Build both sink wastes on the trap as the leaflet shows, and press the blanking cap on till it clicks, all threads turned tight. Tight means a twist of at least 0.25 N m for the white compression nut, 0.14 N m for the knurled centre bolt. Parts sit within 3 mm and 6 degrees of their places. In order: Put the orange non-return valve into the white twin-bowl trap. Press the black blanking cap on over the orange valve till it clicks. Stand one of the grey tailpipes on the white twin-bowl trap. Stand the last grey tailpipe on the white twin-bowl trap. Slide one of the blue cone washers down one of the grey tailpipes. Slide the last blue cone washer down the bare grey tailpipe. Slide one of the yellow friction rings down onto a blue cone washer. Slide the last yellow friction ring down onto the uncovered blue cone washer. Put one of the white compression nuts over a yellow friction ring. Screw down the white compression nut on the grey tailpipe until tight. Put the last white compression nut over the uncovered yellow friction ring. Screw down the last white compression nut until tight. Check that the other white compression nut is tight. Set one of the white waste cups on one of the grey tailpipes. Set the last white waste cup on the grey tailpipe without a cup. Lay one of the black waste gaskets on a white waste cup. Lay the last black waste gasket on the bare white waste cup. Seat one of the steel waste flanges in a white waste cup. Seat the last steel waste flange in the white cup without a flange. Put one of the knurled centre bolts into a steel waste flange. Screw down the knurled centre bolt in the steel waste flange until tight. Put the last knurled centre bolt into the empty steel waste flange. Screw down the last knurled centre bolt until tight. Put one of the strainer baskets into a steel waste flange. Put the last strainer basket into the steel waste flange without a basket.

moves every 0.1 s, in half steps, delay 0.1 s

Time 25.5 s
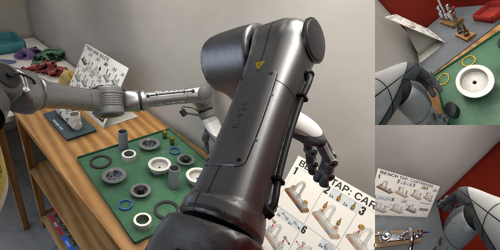C531 R543587363500600500599500512104t509490633i525612635m507613635r489613631e488566283 L534689514500600500439500579043t514479634i526420636m507420635r489457571e440631507

L497530496
L496536498
L496534498
L496530498
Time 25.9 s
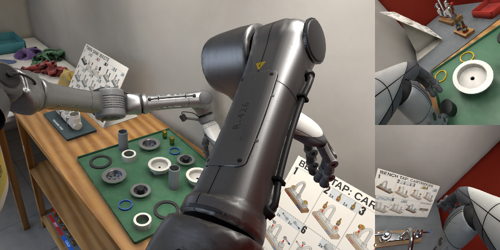C531 R543587363500600500599500512104t509490633i525612635m507613635r489613631e488566283 L534695514500600499439501579043t514479634i526420636m507420635r489457571e441632504

L497522496
L496514498
hold
hold
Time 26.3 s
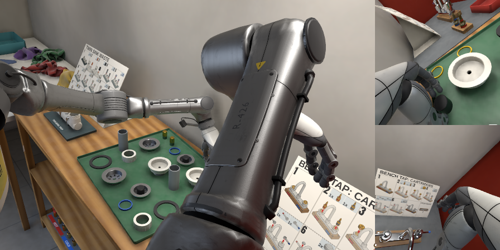C531 R543587363500600500599500512104t509490633i525612635m507613635r489613631e488566283 L534701514500600499439501579043t514479634i526420636m507420635r489457571e443633502

Lt500498500i500503500m500501500
Lt501494500i500506500m500505500
Lt501495500
Lt501496500i500506500m500505500
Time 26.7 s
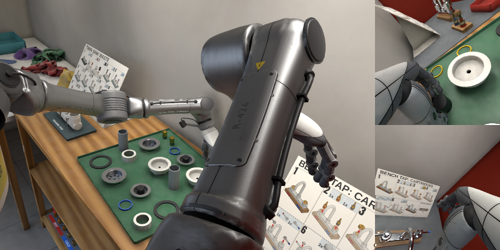C531 R543587363500600500599500512104t509490633i525612635m507613635r489613631e488566283 L534701514500600500439500579039t514477634i526423636m507422635r489457571e443633502

Lt501496500i500506500m500505500
Li500506500m500505500
Lt500501500i500501500m500505500
L496498495m500505500
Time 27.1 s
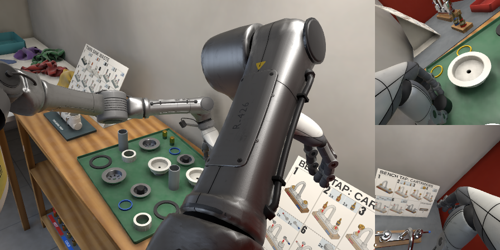C531 R543587363500600500599500512104t509490633i525612635m507613635r489613631e488566283 L534701514500600500439500579028t515473634i526429636m507428635r489457571e443633502

Lt500498500i499503499m501500500
Lt501488498i499508499m500502499r500500499
Lt502480495i499510497m500505497r500500497
Lt502482495m499506497
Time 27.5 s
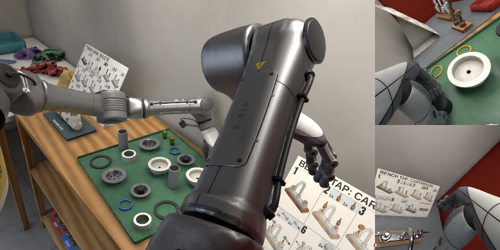C531 R543587363500600500599500512104t509490633i525612635m507613635r489613631e488566283 L534701514500600500439500579027t515473634i526430636m507430635r489457571e443634502

Lt502482496i498511497m499507498r500500497
Lt501483496m500508498r500500497
Lt501482496i498512497r500500497
Lt502482495m500507497r500500497
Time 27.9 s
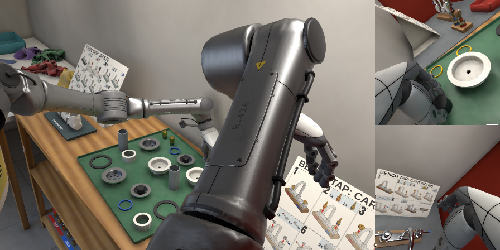C531 R543587363500600500599500512104t509490633i525612635m507613635r489613631e488566283 L534701514500600500439500579025t515472634i526430636m506431635r489457567e443634502

Lt502481495r500499497
Lt502481495r500499497
Lt502481495r500499497
L496496498t502481495r500499498
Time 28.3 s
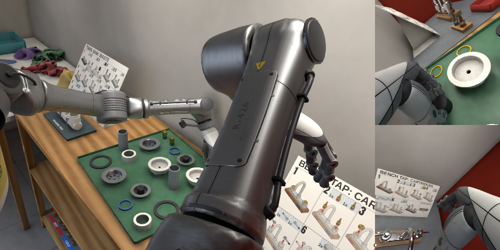C531 R543587363500600500599500512104t509490633i525612635m507613635r489613631e488566283 L534701514500600500439500579025t515472634i527431636m507431635r489456563e443634502

Lt502481495
Lt502481495r500498499
Lt502481495
Lt502481495
Lt502481495
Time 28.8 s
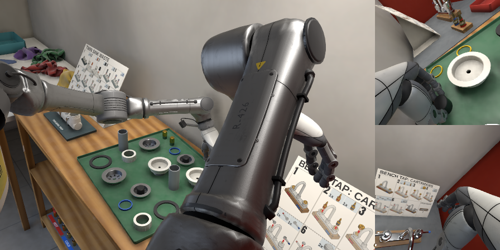C531 R543587363500600500599500512104t509490633i525612635m507613635r489613631e488566283 L534701514500600500439500579025t515472634i527431636m507431635r489453560e443634502

L495490497t502481495
L495478497t502481495
L494462499t502481495
L495444502t502481495
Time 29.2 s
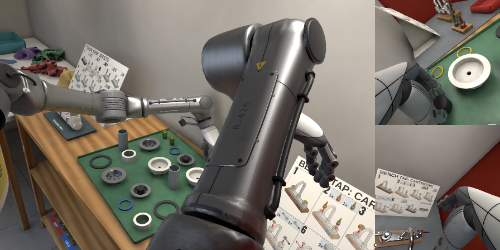C531 R543587363500600500599500512104t509490633i525612635m507613635r489613631e488566283 L534698514500600500439500579025t515472634i527431636m507431635r489453560e442634503

L485430510500494500500t502481495
L469420527500486500500t502481495
L450426546500480500500t502479494i497513496m500507497
L437440561500474500500t502477493i497514496m500509497
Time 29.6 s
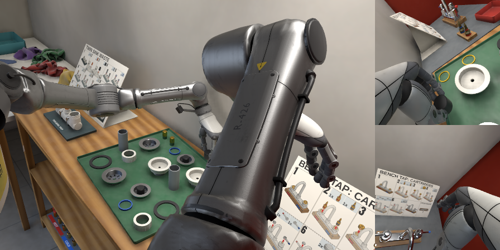C531 R543587362500600500599500512104t509490633i525612635m507613635r489613631e488566283 L530684518500600501434500575025t515472634i527431636m507431635r489453560e435632510

L426452569500468500500t503476493
L423456570498466499500t502476493
L421456566498466499500t502476493i498515495
L419458565499468502500t502476493
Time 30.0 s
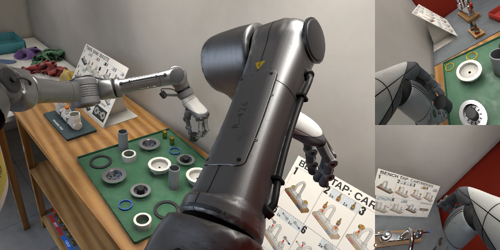C531 R543587363500600500599500512104t509490633i525612635m507613635r489613631e488567283 L515674533501600501419500558025t515471634i526431636m507431635r489453560e416630520

L418456562499466502500t502477493e416472532
L417456560499466502500t502476493i497514495
L414456558500466500500t502476492
L413456555500466500500t503476493
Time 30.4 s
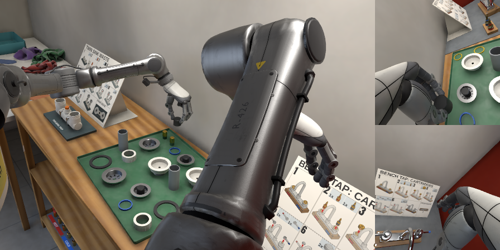C531 R543587363500600500599500512104t509490633i525612635m507613635r489613631e488566283 L498665546500600501407500537024t515472634i526431636m507431635r489453560e396625527

L413454555500466500500t503476493
L414454553499466502500t502477493
L411456549499466502500t503476493
L411454547499466502500t503476493
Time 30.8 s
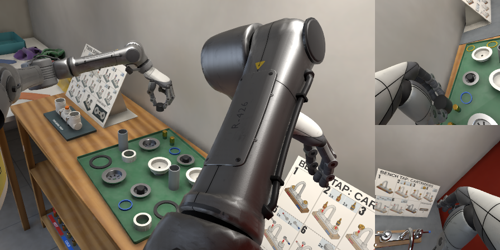C531 R543587363500600500599500512104t509490633i525612635m507613635r489613631e488567283 L480656558500600500401500512024t515472634i526431636m507431635r489453560e377618530

L411454547499466502500t503476493
L409454546501466503500t503477493
L407456545502464501500t503477493
L407456545500464500500t503476493
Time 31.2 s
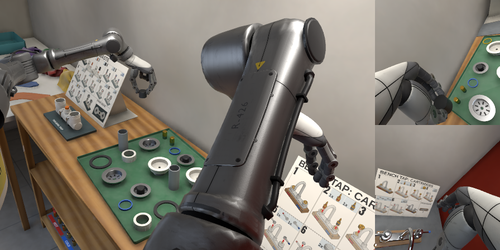C531 R543587363500600500599500512104t509490633i525612635m507613635r489613631e489567283 L461646568500600501401500487024t515472634i526431636m507431635r489453560e361614529

L405462544499464502500t503476493
L404470541499464502500t503476493
L403484540501464503500t503477493
L401498539501464503500t503477493
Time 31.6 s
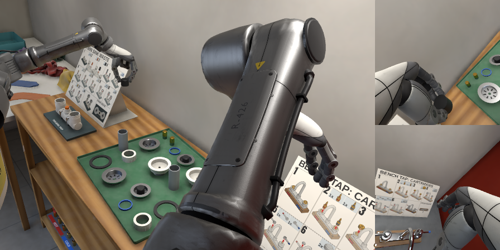C531 R543587363500600500599500512104t509490633i525612635m507613635r489613631e489567283 L442639578501600500408501461024t515471634i526431636m507431635r489453560e348614525

L402516538499464502500t503476493
L401534535499464502500t503476493
L402546533501466503500t503476493
L404552530501466503500t503477493
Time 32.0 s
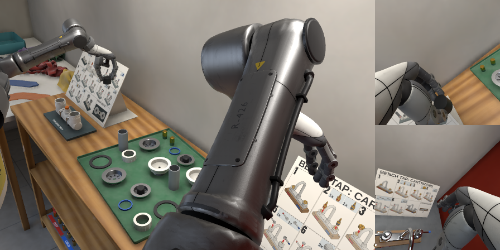C531 R543587363500600500599500512104t509490633i525612635m507613635r489613631e489567283 L421643586500600500421500439024t515471634i526431636m507431635r489453560e337618519

L406556526499466502500t503477493
L404556525499468502500t503476493
L403556522502468501500t503476493
L403556520502468501500t503476493
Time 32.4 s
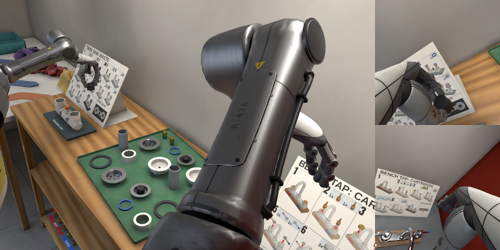C531 R543587363500600500599500512104t509490633i525612635m507613635r489613631e489567283 L402655592500600500437500422024t515471634i526431636m507431635r489453560e329625511

L405556516500468500500t503477493
L408552514499470502500t503477493
L417548509501472503500t503476493
L428544506502476501500t503476493
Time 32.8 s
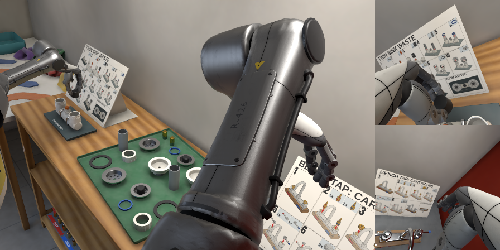C531 R543587363500600500599500512104t509490633i525612635m507613635r489613631e489567283 L382666596500600499457499410024t515472634i526431636m507431635r489453560e323632503

L448536503500484500500t503476493
L470532502500492500500t503477493
L489522499502496501500t503477493
L496510498t503476493
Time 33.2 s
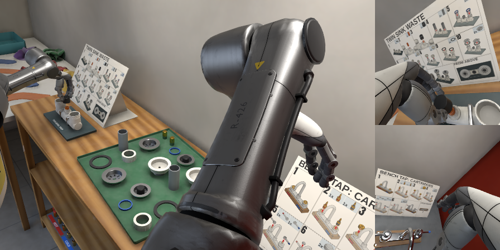C531 R543587363500600500599500512104t509490633i525612635m507613635r489613631e489567283 L373674597500600499466500406024t515472634i526431636m507431635r489453560e321636498

L499500497t503476493
Lt503476493
Lt503477493
Lt503477493
L497502496t503476493
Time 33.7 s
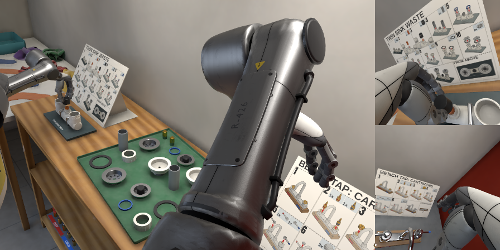C531 R543587363500600500599500512104t509490633i525612635m507613635r489613631e489567283 L373675597500600500467500406024t515472634i526431636m507431635r489453560e322637497

L497506496t503476493
L499508497t503476493
L498508499t503477493
L498508499t503477493
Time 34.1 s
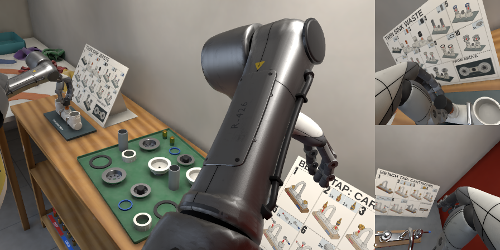C531 R543587363500600500599500512104t509490633i525612635m507613635r489613631e489567283 L373676597499600500466500406024t515471634i526431636m507431635r489453560e322638497

L499508497t503476493
L499508497t503476493
L497508496t503476493
L497508496t503477493
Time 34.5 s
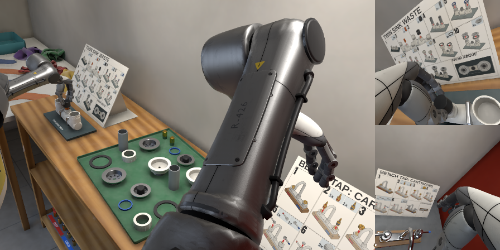C531 R543587363500600500599500512104t509490633i525612635m507613635r489613631e489567283 L373679597500600500467500406024t515471634i526431636m507431635r489453560e322639496

L499510497t503477493
L498510499t503476493
L498508499t503476493
L498508499500500500500t503476493
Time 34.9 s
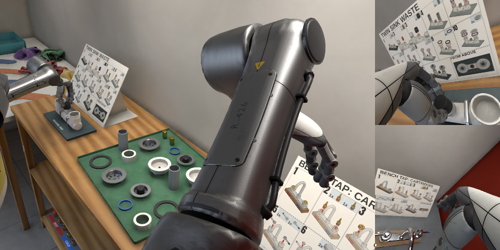C531 R543587363500600500599500512104t509490633i525612635m507613635r489613631e489567283 L373681597500600500466500406024t515471634i526431636m507431635r489453560e323640496

L497508496t503477493
L497508496t503477493
L499508497t503477493
L499508497t503477493
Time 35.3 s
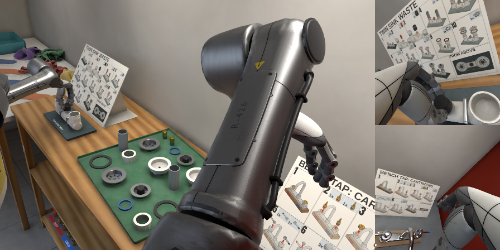C531 R543587363500600500599500512104t509490633i525612635m507613635r489613631e489567283 L373683597499600500466500406024t515472634i526431636m507431635r489453560e323641496

L499508497t503476493
L499510497t503476493
L499510497t503477493
Lt503477493
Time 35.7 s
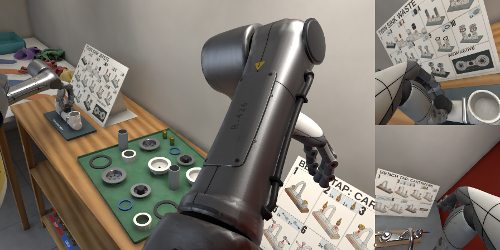C531 R543587362500600500599500512104t509490633i525612635m507613635r489613631e489567283 L373684597499600500466500406024t515472634i526431636m507431635r489453560e324641495

Lt503477493
Lt503476493m499508497
Lt503476493
L498498499500500500500t503476493i498513496
Lt503476493
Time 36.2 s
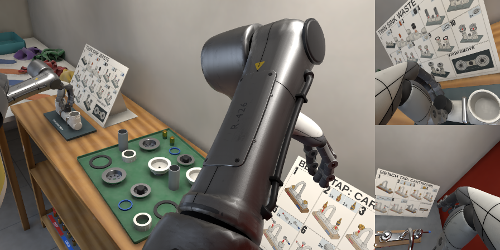C531 R543587362500600500599500512104t509490633i525612635m507613635r489613631e489567283 L373685597499600500466500406024t515472634i526431635m506432635r489453560e324642495

Lt503476493
Lt503476493
L498498499t503476493
Lt502476493
Lt502476493
Lt502476493m500507498
Lt502476493
Lt502476493
Lt502476493
Lt502476493
Lt502480495i498511497m500506498
Lt501492498i499504499m500502499
Lt500501500i500499500m500499500
hold
Li500499500m500499500
Lt500500499i500499500m500499500
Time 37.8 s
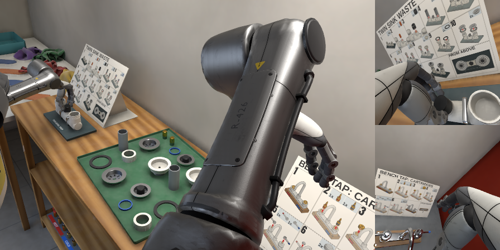C531 R543587363500600500599500512104t509490633i525612635m507613635r489613631e489567283 L373685597499600500466500406028t514475634i526430636m506431635r489453560e324641495

Lt500502500i500497500m500497500
Lt499505500i500493500m500492500r500501503
Lt499506500i500492500m500491500r500502506
Lt500503500r500503507
Lt500499500r500502507
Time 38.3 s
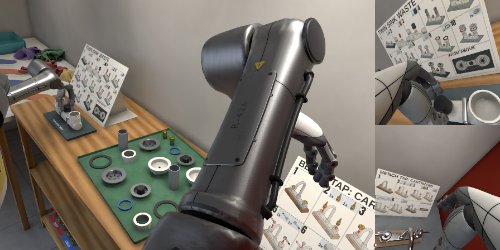C531 R543587363500600500599500512104t509490633i525612635m507613635r489613631e489567283 L373685597499600500466500406041t514480634i526422636m506422635r489455565e324641495

Lr500501505
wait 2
Lr500500501
hold
L499498497
hold
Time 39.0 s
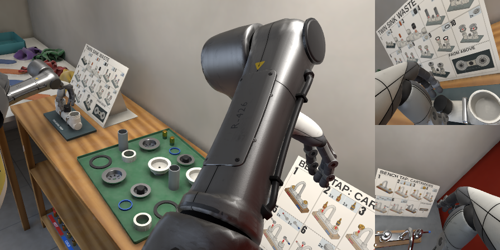C531 R543587363500600500599500512104t509490633i525612635m507613635r489613631e489567283 L373685597499600500466500406041t514478634i526421636m506421635r489457571e324641495

L499498497498500499500
hold
L498496499500500500500
hold
L499490497
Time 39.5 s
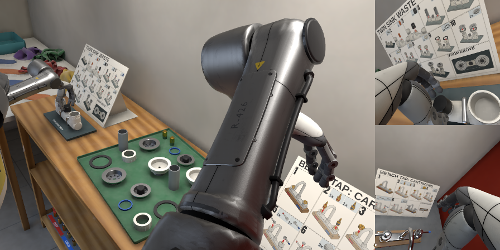C531 R543587363500600500599500512104t509490633i525612635m507613635r489613631e489567283 L373685597500600499466499406041t514478634i526421636m506421635r489457571e324641496

L500482496
L510470490
L522458480500502500500t500501500i500499500m500499500
L544454465500506500500t499504500i500496500m500496500
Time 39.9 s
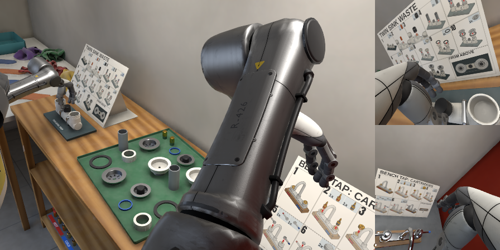C531 R543587363500600500599500512104t509490633i525612635m507613635r489613631e489567283 L375681596499600500466500406041t514478634i526421636m506421635r489457571e323640496

L564458450500510500500
L577468439500510500500
L581476435498510499500
L584480430498512499500
